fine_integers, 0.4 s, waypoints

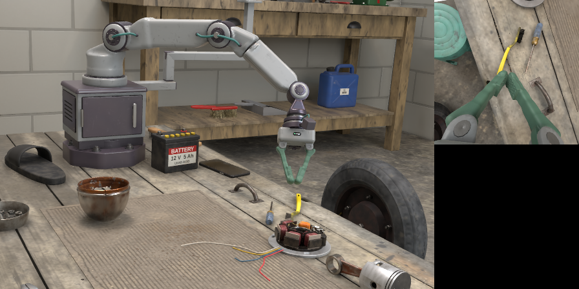R 517 298 60, 42 -26 -87, -53 -85 0, 0. Camera 1611 -530 475, -85 47 -24, 48 88 5
51743,29760,6009,27953,-7989,7430,0

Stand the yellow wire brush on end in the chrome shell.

52367,30142,4933,27889,-7641,7848,2500
